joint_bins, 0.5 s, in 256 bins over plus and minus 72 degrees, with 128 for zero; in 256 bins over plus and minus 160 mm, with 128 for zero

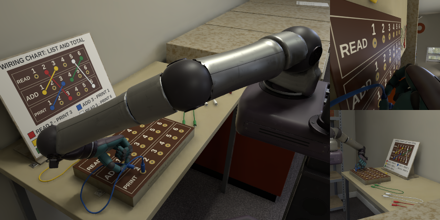R joints -65 91 -51 49 27 106 83, 396 292 59, -68 -23 -70, 32 -95 0, 1, tips 18 35 106, 19 58 107, 7 44 66, -10 41 59, -22 41 54. Torso joints 794. Base. Camera 4 734 612, 44 -73 -52, -85 -52 0

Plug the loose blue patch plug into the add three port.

105 114 116 169 128 85 121 0 128 132 125 129 125 126 128 129 125 127 129 126 128 129 126 129 128 128 128
